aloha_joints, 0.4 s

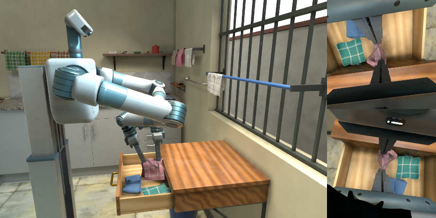R joints 74 5 -121 132 41 -94 136, 361 1 825, 36 0 -93, 0 -100 0, 3. L joints 77 15 -109 115 65 -76 -75, 447 3 826, 6 0 -100, 0 100 0, 2. Torso joints 772. Base. Camera 303 -1086 1372, 16 96 -23, 99 -16 -1
[1.347, 0.266, -1.910, 2.001, 1.140, -1.330, -1.306, 0.01, 1.283, 0.086, -2.110, 2.306, 0.712, -1.645, 2.380, 0.02, 0.772, 0.000, 0.000, 0.000]

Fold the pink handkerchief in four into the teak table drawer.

[1.332, 0.358, -1.947, 2.034, 1.090, -1.295, -1.342, 0.00, 1.246, 0.000, -2.095, 2.189, 0.728, -1.628, 2.362, 0.04, 0.772, 0.000, 0.000, 0.000]
